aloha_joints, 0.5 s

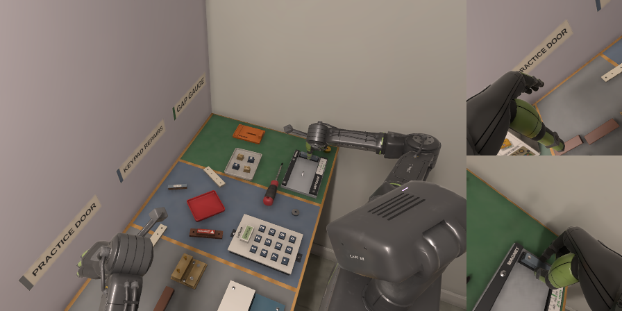R joints 103 105 -114 109 45 -82 97, 291 -633 893, 1 -1 -100, 6 -100 1, 3, tips 16 33 124, 16 57 126, 6 45 62, -10 43 56, -22 41 51. L joints 93 36 -68 103 64 -96 61, 526 129 1100, 0 0 -100, -100 0 0, 96, tips 15 12 123, 21 -106 124, 4 -106 125, -13 -107 122, -28 -104 102. Torso joints 404. Base. Camera 149 303 1803, 32 -62 -71, -89 -46 0
[1.617, 0.631, -1.188, 1.805, 1.111, -1.676, 1.057, 1.00, 0.015, 0.012, 0.123, 0.021, -0.106, 0.124, 0.004, -0.106, 0.125, -0.013, -0.107, 0.122, -0.028, -0.104, 0.102, 1.795, 1.841, -1.984, 1.895, 0.788, -1.436, 1.691, 0.03, 0.016, 0.033, 0.124, 0.016, 0.057, 0.126, 0.006, 0.045, 0.062, -0.010, 0.043, 0.056, -0.022, 0.041, 0.051, 0.404, 0.000, 0.000, 0.000]

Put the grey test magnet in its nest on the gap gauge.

[1.618, 0.631, -1.188, 1.806, 1.111, -1.677, 1.058, 1.00, 0.015, 0.012, 0.123, 0.021, -0.106, 0.124, 0.004, -0.106, 0.125, -0.013, -0.107, 0.122, -0.028, -0.104, 0.102, 1.788, 1.821, -1.989, 1.882, 0.795, -1.451, 1.689, 0.00, 0.016, 0.039, 0.122, 0.017, 0.051, 0.124, 0.006, 0.045, 0.062, -0.010, 0.043, 0.056, -0.021, 0.041, 0.051, 0.404, 0.000, 0.000, 0.000]
